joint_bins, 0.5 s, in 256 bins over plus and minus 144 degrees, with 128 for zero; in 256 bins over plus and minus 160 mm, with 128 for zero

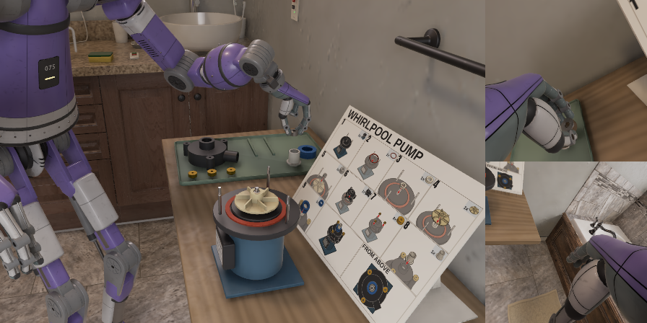R joints 17 28 25 131 36 -94 1, 392 -344 222, 0 0 -100, 100 0 0, 96, tips 15 -12 123, 21 106 124, 4 106 125, -13 107 122. L joints 33 35 -6 106 3 -96 62, 476 389 156, 0 0 -100, -57 -82 0, 16, tips 15 -33 123, 23 -64 125, 6 -63 124, -10 -42 56. Torso joints 468. Base. Camera 921 -576 596, -47 76 -45, 85 53 1

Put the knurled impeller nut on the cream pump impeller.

128 128 128 128 128 128 128 255 128 128 128 128 128 128 128 128 128 128 128 128 140 116 117 126 117 114 135 3 128 128 128 128 128 128 128 128 128 128 128 128 128 128 128 128
